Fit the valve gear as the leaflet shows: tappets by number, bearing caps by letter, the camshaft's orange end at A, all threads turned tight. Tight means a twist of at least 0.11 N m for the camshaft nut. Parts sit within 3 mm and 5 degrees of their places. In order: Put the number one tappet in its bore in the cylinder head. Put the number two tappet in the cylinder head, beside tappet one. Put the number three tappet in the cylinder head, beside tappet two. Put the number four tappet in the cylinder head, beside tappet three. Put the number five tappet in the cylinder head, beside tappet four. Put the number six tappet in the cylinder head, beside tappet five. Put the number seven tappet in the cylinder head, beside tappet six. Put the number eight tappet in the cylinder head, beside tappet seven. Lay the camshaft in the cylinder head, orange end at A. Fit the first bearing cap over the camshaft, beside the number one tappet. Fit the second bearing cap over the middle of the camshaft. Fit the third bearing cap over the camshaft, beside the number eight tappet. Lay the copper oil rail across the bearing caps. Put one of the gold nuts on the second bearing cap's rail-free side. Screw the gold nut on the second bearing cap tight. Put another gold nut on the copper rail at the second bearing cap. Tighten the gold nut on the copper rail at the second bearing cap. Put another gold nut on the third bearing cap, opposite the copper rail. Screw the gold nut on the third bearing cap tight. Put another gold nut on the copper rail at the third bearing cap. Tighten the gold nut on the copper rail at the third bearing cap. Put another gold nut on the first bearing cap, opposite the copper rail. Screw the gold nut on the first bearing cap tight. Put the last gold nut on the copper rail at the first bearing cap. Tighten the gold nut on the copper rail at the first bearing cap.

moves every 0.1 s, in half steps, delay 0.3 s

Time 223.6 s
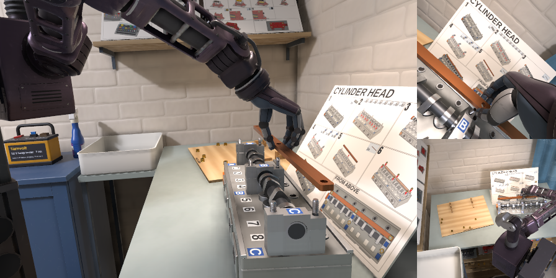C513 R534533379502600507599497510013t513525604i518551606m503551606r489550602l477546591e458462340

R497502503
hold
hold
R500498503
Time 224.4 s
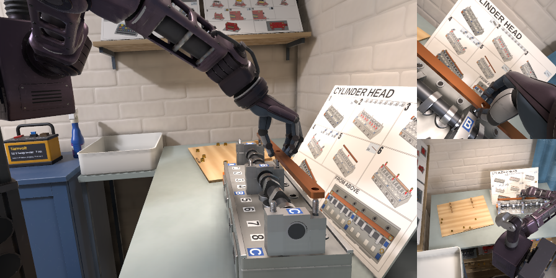C513 R534536379502600505600497507013t513525604i518551606m503550606r489550602l477546591e460464340

R498510501
R500510503
R500510503
R498510501
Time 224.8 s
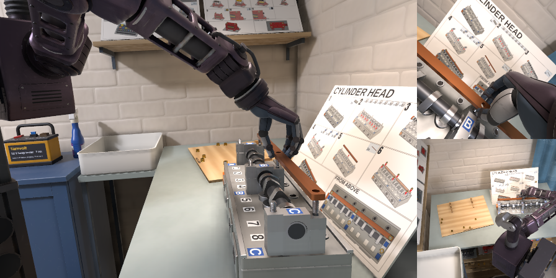C513 R534537379502600505600497507013t513525604i518551606m503550606r489550602l477546591e460464340

R498510501
R498506501
R498502504
R500498503t499517495r500497499
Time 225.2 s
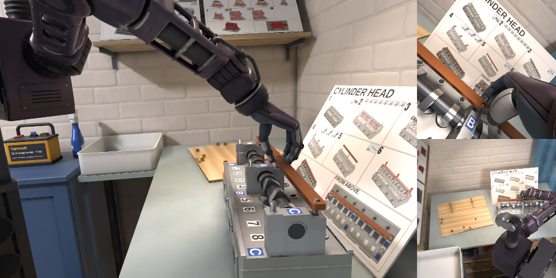C513 R534539379502600505600497507013t513525604i518551606m503550606r489550602l477546591e461465340

hold
hold
hold
hold
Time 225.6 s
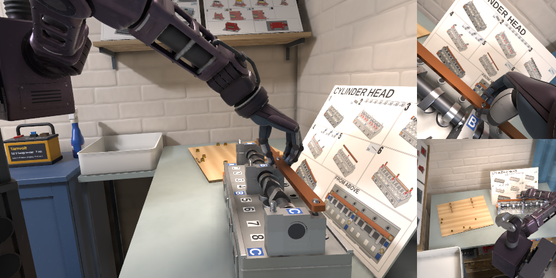C513 R534540379502600505600497507013t513525604i518551606m503550606r489550602l477546591e461466340

hold
Rt500510497i499494498m500497499r500498499
Rt500501500i500499500m500499500r500499500
Rt500498500i500502500m500502500r500502500l500502500
Rt500496500i500504500m500504500r500504500l500504500
Rt500492499i500510499m500510499r500510500l500513500
Rt500494500r500510500
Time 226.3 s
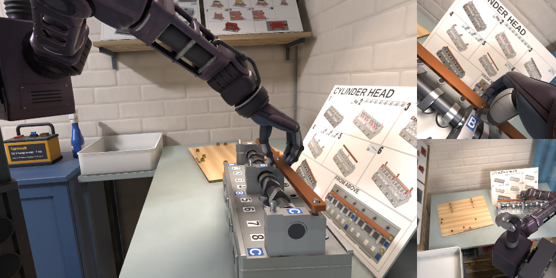C513 R535540379502600505600497507014t513524605i517551606m503550606r489550602l477546591e461465340

Rt500497500i500506500
Rr501503500l500507500
R498492501t500501500
R498478501
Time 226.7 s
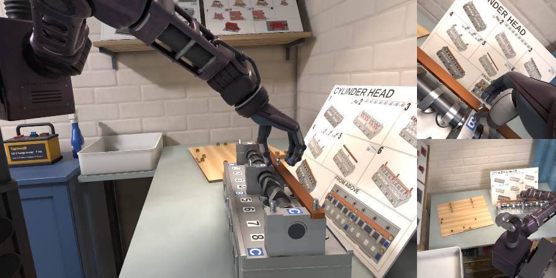C513 R534540379502600505600497507029t513517604i518559605m503559605r489558602l476556592e461465340

R497462500
R497448500
R497444503
R498448501
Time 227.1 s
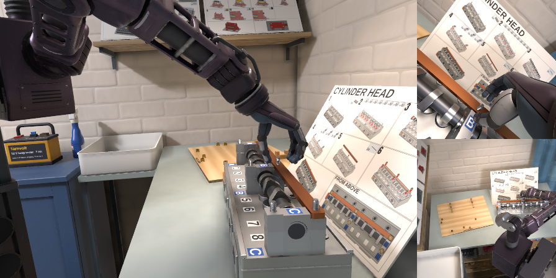C513 R534538379502600505600497507031t513517605i518561605m503561605r490561602l476563592e460465340

R498462501
R498480501
hold
hold
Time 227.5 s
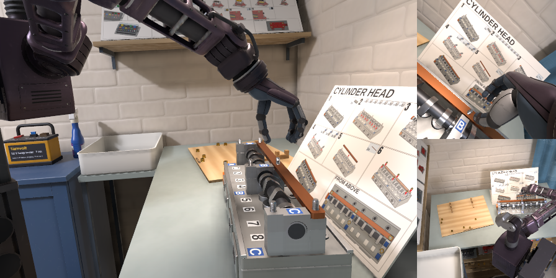C513 R534527378503600505600497507031t513518605i518561605m503561605r490561602l476563592e457460340

hold
Rt500498501i500503501m500497499
Rt500490501i499512501m501486490r500492496l501496499
Rt500480500i497521500m501478476r501478482l503483493
Rt500476498i496523497m501481467r502473465l506470476
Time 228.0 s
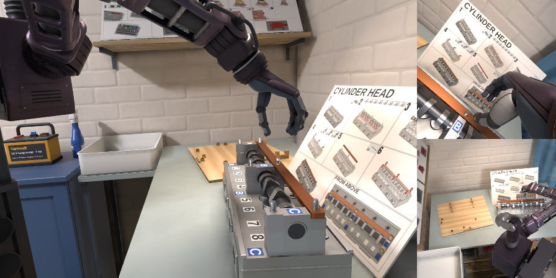C513 R534525378502600505600497507031t513518605i518561605m503561605r490561602l476563592e456459339

Rt500481498i496517497m501489471r502482462l505475463
Rt500489498r501494472l502488466
Rr500500489l500499482
Rm500500496r500500495l500501494
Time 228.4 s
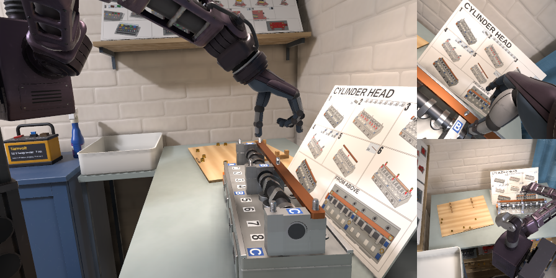C513 R534525378502600505600497507051t513497605i514584605m504538576r491535577l481538577e456459339

Rt500505501i500495502m500501496
R496490511t500511499i500489499r500500498
R492482525500498500500t500514493i500489496m500500499
R484488547500492500500t500513488i500488488
